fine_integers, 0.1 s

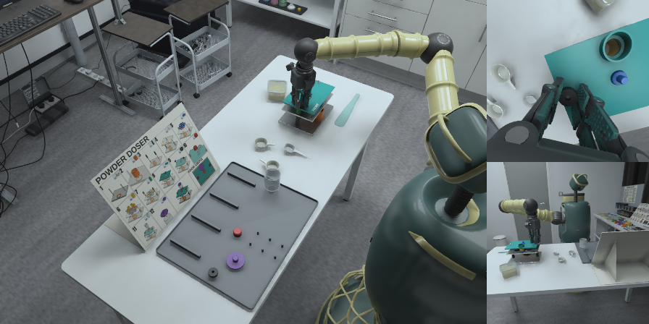R 664 -364 141, 0 0 -100, -57 -82 0, 25. Base. Camera 160 798 1185, 37 -55 -75, -84 -55 -1
66416,-36372,14094,-29982,9376,-29,2492,0,0,0

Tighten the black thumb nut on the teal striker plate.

66382,-36348,14247,-27240,15646,-18,2137,-17,11,4
